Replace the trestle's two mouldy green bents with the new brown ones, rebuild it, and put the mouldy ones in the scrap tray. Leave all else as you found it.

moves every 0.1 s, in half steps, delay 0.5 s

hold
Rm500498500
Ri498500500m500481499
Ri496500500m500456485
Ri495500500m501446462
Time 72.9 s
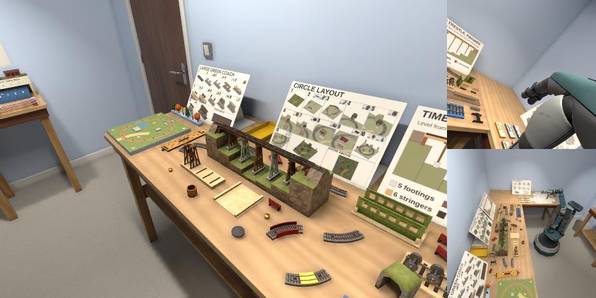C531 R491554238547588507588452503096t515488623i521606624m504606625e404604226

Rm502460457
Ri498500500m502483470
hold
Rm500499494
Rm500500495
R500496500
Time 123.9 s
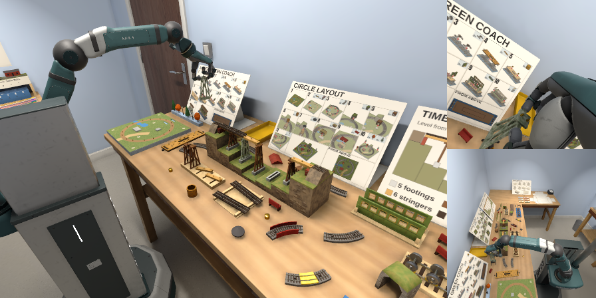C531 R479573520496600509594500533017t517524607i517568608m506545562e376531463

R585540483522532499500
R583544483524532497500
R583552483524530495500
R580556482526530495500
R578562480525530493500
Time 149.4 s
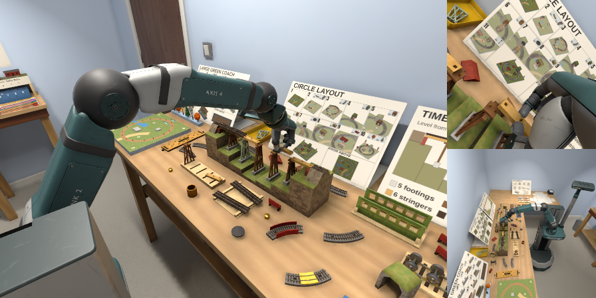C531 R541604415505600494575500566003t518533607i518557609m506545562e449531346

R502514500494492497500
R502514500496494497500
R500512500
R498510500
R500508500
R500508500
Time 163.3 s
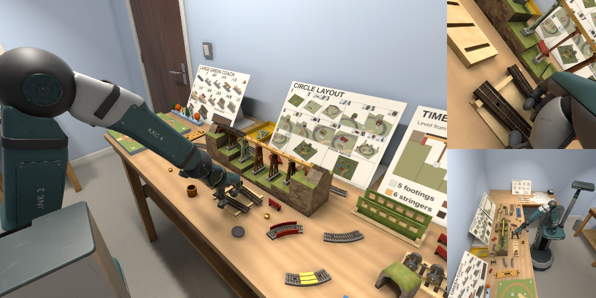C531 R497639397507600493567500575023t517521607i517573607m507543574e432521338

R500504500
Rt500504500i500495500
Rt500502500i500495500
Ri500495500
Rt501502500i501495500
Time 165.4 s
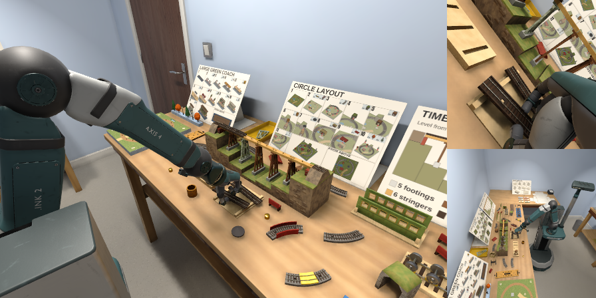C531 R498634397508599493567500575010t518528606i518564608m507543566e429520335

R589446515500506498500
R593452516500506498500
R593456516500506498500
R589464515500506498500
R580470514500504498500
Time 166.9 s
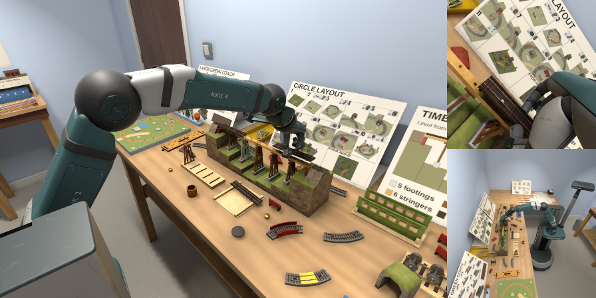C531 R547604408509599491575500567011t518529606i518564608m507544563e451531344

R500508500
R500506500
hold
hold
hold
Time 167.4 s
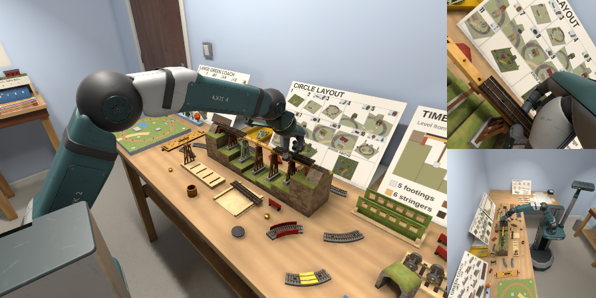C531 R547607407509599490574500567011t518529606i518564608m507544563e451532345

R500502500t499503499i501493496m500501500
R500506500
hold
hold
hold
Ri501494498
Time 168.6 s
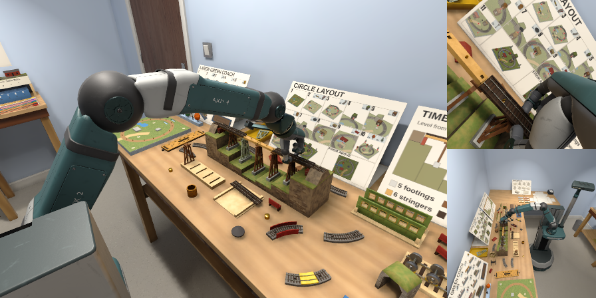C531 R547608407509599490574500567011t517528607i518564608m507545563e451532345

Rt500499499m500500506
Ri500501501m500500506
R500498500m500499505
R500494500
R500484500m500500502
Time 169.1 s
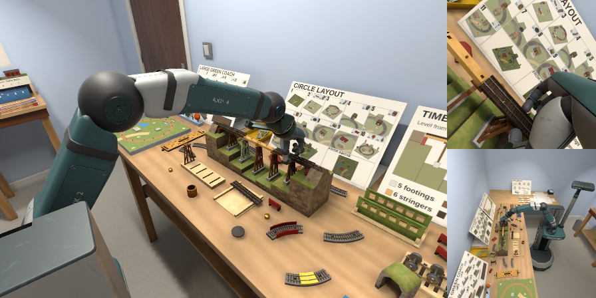C531 R547608407509599490574500567023t517520608i517572607m507544567e451532345

R498474500500500500500
R489468511502500502500
R479466527504502503500
R462470547507504507500
R448474565509504509500
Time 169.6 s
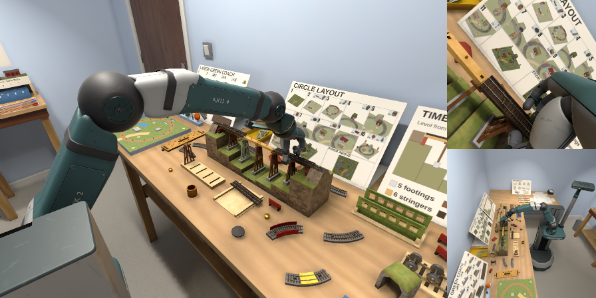C531 R547607407509599490574500567022t517521607i517573608m507544573e451532345

R441478576511502509500
R438486581509500509500
R436492583509500509500
R434498583511500509500
R434502583511500509500
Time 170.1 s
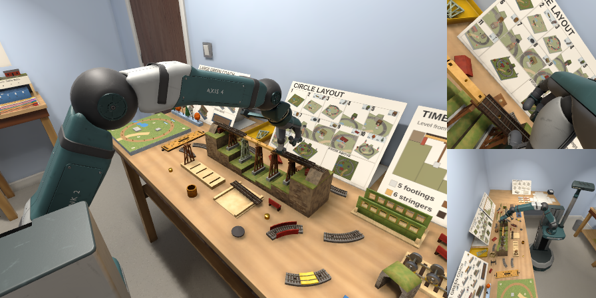C531 R541600414505600494575500566022t517521607i517573608m507544574e448530346

R434504583511500509500
R434510583511500509500
R434516581511500509500
R437522577511502509500
R443526572509502509500
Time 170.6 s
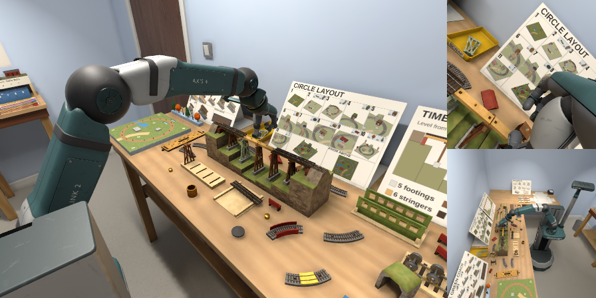C531 R525597435498600503575500566022t517521607i517573608m507544574e443531352

R455530556509502507500
R467530539509504505500
R480528519
R493522507
R498512502500500500500
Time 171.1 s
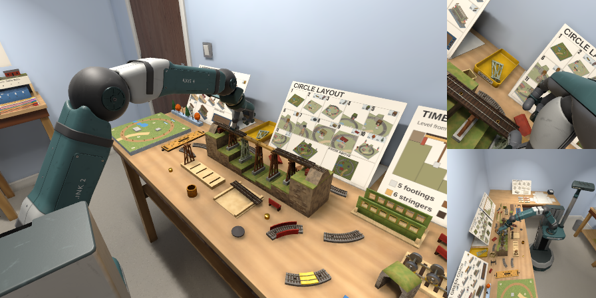C531 R508601455490599512576500565022t517521607i517573608m507544574e441534359

hold
R498500500
R500500500
Rt500505500i500495500
R500502500
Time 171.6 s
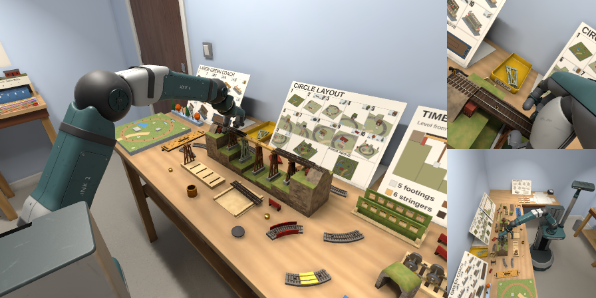C531 R502608462487598516577500564022t517521607i517573608m507544574e440535362

R498504500i500495500
Ri501495500
Ri501495500
Rt501502500i501495500
Rt500499499i500499499
Rt500501499i500498498m500500499
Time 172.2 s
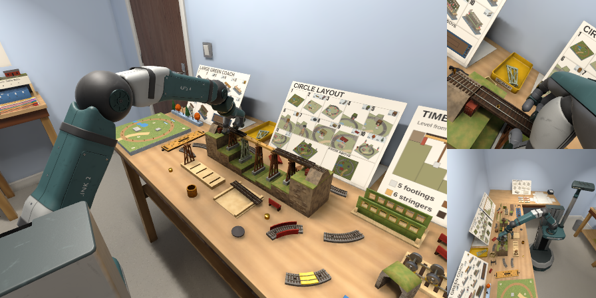C531 R502608462487598516577500564016t517525607i517569608m507544574e440535362

Rt500504498i500496497m500500497
hold
Rt501505499i501494499m500500497
Rm500500497
Ri501494498m500500497
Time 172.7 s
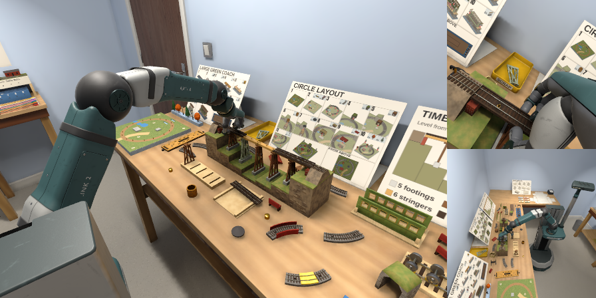C531 R502609462487598516577500564014t517525606i518564608m507544574e440535362

Rt500504498i501494497m500500497
R500498502
R500494502t499504498m500500497
R500492500
R500488498m500500497
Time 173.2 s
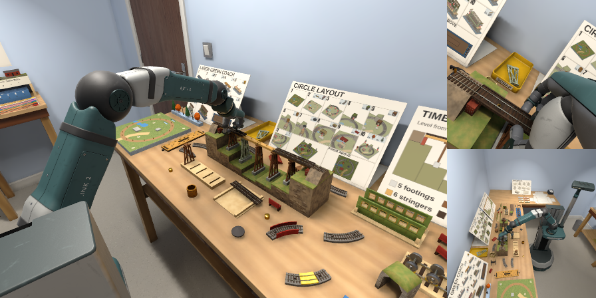C531 R502609462487598516577500564011t518528607i518564608m507544569e440535362

R500480498
R500472498
R498474482500502500500m500501499
R495480458500504500500
R491496431500506500500
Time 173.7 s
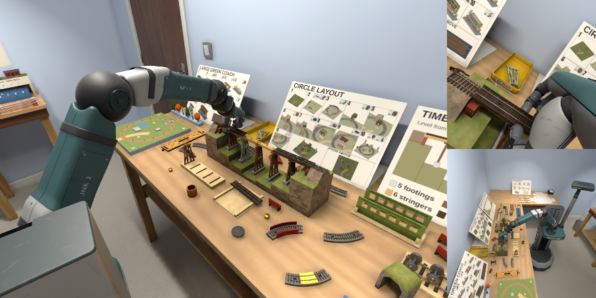C531 R502607463487598516577500564011t517528606i518564608m507544565e440535362

R490512410500508500500
R489526403498510500500
R489536401498510500500
R491544402498510500500
R492548404498510500500
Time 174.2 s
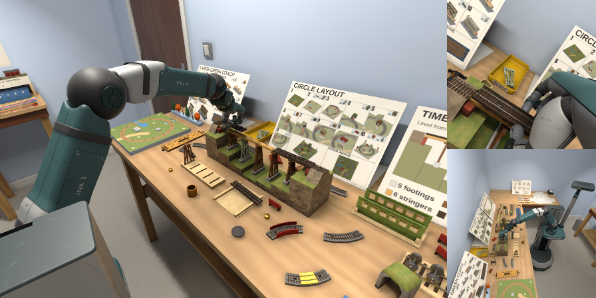C531 R501602457487598517578500562011t517528606i518564608m507545563e437530356

R492552406498512500500
R492556408498512500500
R492558410498512500500
R495562412498512500500
R493564416498512500500
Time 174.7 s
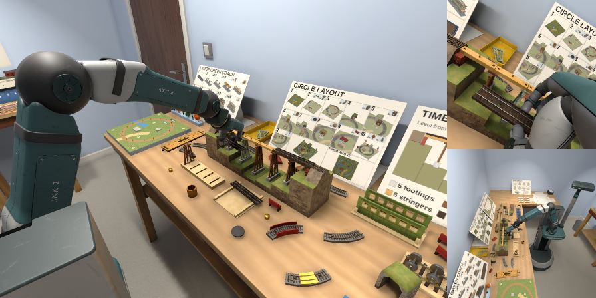C531 R499611432489598518583499555011t517528606i518564608m507545563e430522342

R494564424500512500500
R497558442500510500500
R499548460498506500500
R501536480
R501528490
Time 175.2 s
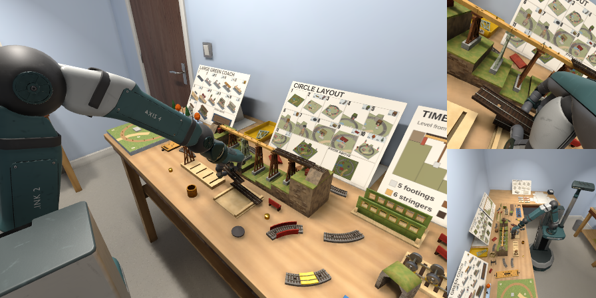C531 R497626408491598519589500546011t517528606i518564608m507545563e428520335

R502518498500502500500
R502510500
hold
hold
hold
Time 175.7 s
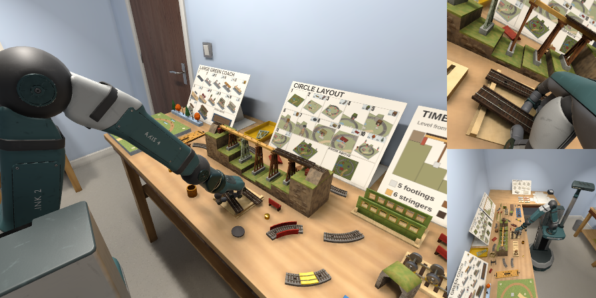C531 R496639397492598519591500541011t517528606i518564608m507545563e431521336

R500502500t500502499i501496499
Rt500501500i500499500
R498498500t500498500i500502500
R498494500t499496500i499504499
R500484500t499494501i499504499
R500472502t500496500
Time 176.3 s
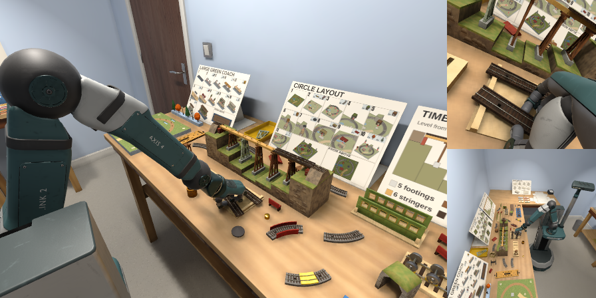C531 R496641397492598519592500540011t517528607i518564608m507545563e433522337

R504460514498496500500t500499499i500502500m500499505
R506450531498492498500t500501499m500500506
R511440555498488498500m500500506
R516432575498486498500m500500506
R519432586498484498500
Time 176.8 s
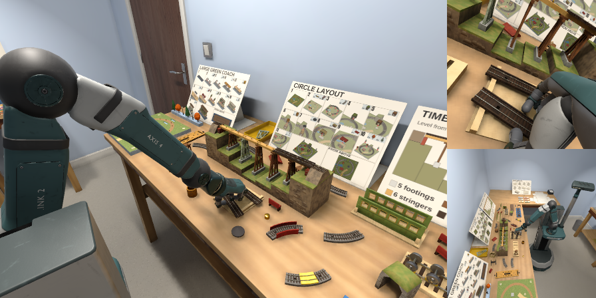C531 R496638397492598519592500540019t517523607i517569608m507545563e430521336

R518436590498486500500m499499504
R518440594498486500500
R519442598500486498500
R519448602500486498500
R519456602500488498500
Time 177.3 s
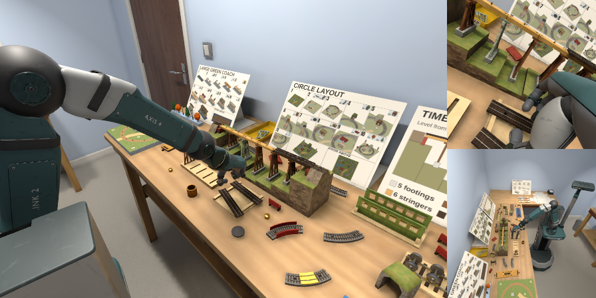C531 R499622412491598516587500550019t517524606i517570608m507544572e428520336

R519466602500488498500
R519476598498488498500
R514496581498488496500
R510512559499490496500
R504518530
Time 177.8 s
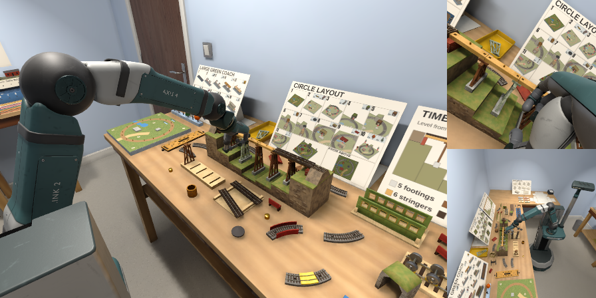C531 R504608437490599513580500560018t517524606i517570608m506543574e435526348

R501518510
R500512500
R500504500500500500500
hold
hold
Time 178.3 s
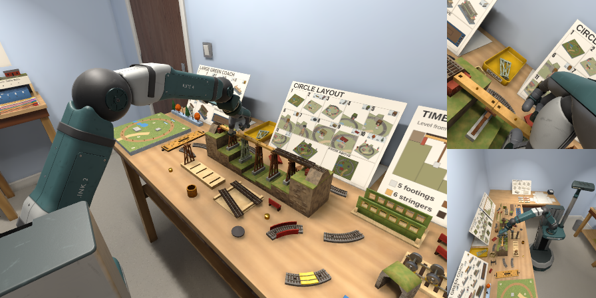C531 R508607456491599510574500567018t517524606i517570608m506543574e441534360

R498502500t501505500i501495500
R498504500
Ri500495500
Rt500502500i500495500
Ri500495500
Rt500502500i501495500
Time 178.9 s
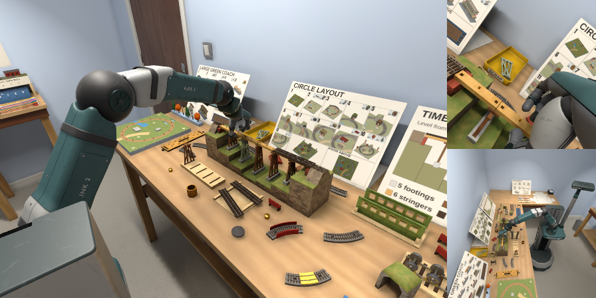C531 R508609456491599510574500567018t517524606i517570608m506543574e442535360

Rt500503500i501495500
Rt500504500i500495500
Rt500504500i500495500
Rt500499500i500499500
Rt501501499i501497498m500500499
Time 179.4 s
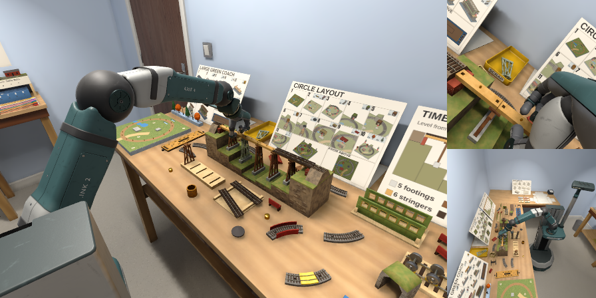C531 R508609456491599510574500567008t517529606i518561608m506543574e442535360

Rt501503498i501495497m501500497
Rt501505497i501495496
Ri501495497m500500497
Rt500505498i501493497m500500497
R500496500m500500497
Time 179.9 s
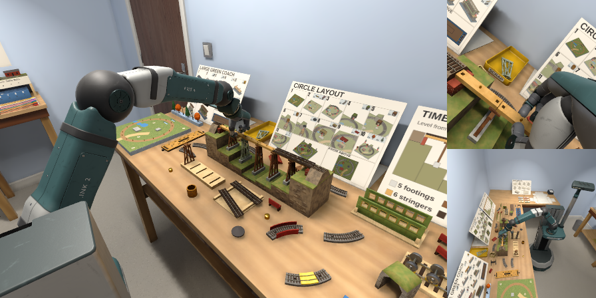C531 R508609456491599510574500567004t517531607i518558609m506543574e442535360

R500492500m500500497
R500488500m500500497
R500486500
R500490500m500500497
hold
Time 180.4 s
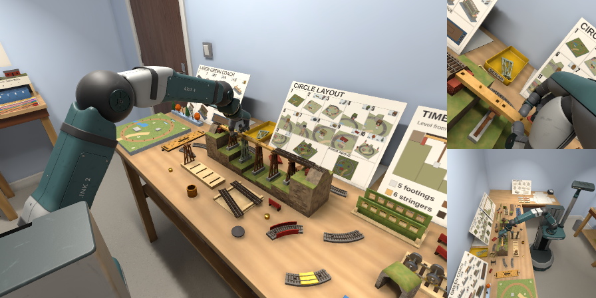C531 R508609456491599510574500567003t518533606i518558608m506543569e442535360

hold
R500490500t499505497m500501498
R498482496
R482482484
R462494471500498500500
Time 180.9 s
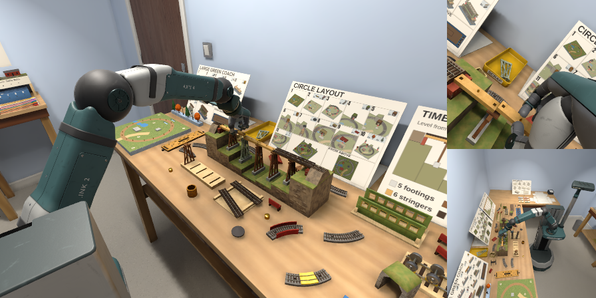C531 R508606456491599510574500567003t518533607i518558608m507543565e441534360

R444520459500496500500
R433550448500496500500
R431572448500496500500
R435582452500496500500
R444590457
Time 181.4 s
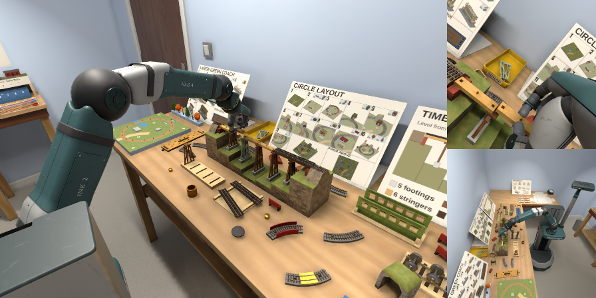C531 R505604454491599510574500567003t517533607i518558609m507544563e438531356

R453592464498496502500
R464578474
R478562483
R489544491
R496528497
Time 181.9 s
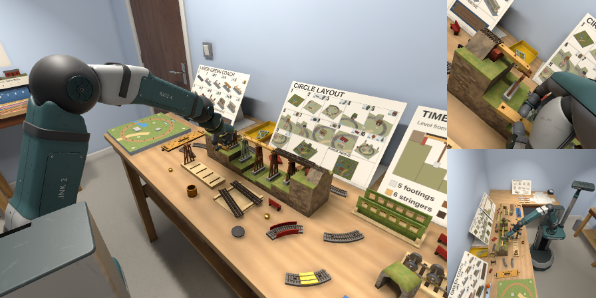C531 R489620441491599511572499570003t517533607i518558609m507544563e431525349

R500516500
R500510500
hold
hold
hold
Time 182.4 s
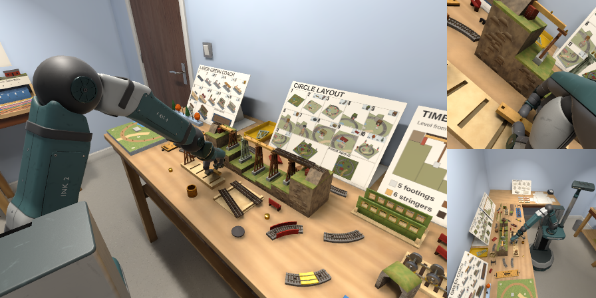C531 R482637435490599510571500571003t517533607i518558609m507544563e433527352

R500500500t500502499i501496498
R500502500t500500499i500499500
R500500500t500498500i500502500
R500494500t500495501i499505500
R500484500t499490500i499512499m500499503
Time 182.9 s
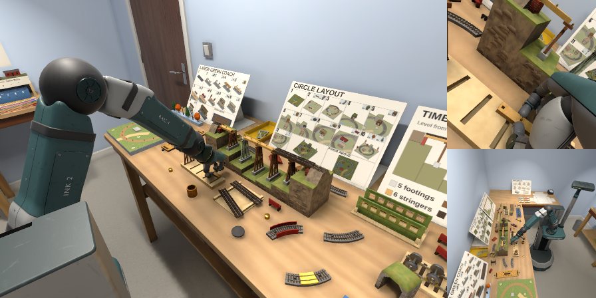C531 R482638435490599510571500571003t517533607i518558609m507544563e433527353

R502472500i498511499m500499506
R508460501500500498500t499496500i499507499m500500506
R518450502m500500506
R533438504498500498500t500501500m500500506
R545428506496502499500
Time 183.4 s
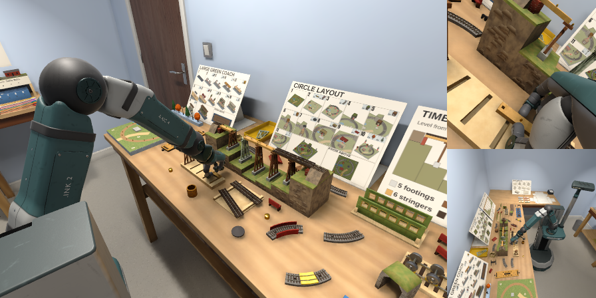C531 R482638435490599510571500571008t517529607i518561609m507544563e433527352

R560422508498502496500
R568426509498502496500
R574434511496502497500
R578442512496504497500
R582456514498504496500
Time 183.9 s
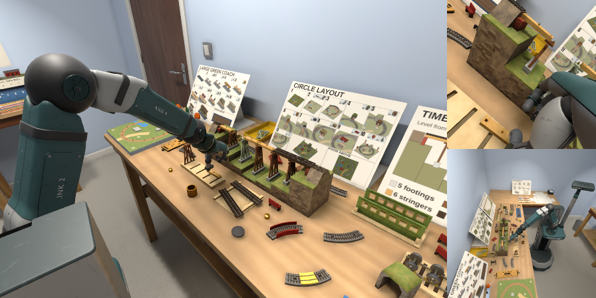C531 R487625436491599509571500571018t516524607i517571608m507543573e431525348

R580472514498504496500
R568492513
R550510510498502498500
R525518505500500498500
R508518501
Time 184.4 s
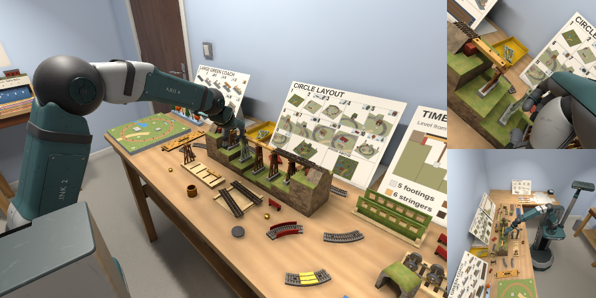C531 R506607439494600506573500569018t517524607i517571608m507543574e437528350

R502512498
hold
hold
hold
R500502498t501505500i501495500
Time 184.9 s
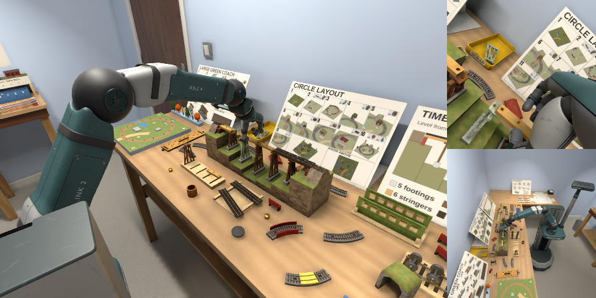C531 R519607442496600504574500568018t517524607i517571608m507543574e444533355

R500506498
R500504500i501495500
Ri500495500
Ri500495500
Rt500501500i500495500
Rt500503500i501495500
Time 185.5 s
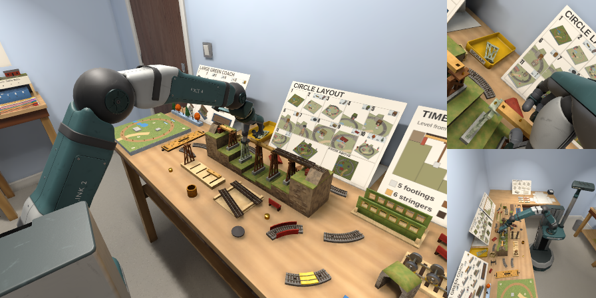C531 R519609442496600504574500568014t517526607i517568608m507543574e444533355

Rt500504500i501495500
Rt500504500i500495500
Rt500499499i500499499
Rt500501498i500498498m500500499
Rt501504497i501496497m500500497
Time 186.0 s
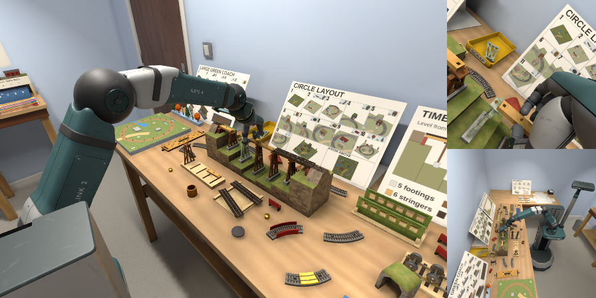C531 R519609442496600504574500568007t517530607i518561608m507543574e444533355

Rt501506498i501495498
Rm500500497
Ri501494497m500500497
Rm500500497
R500498500m500500497
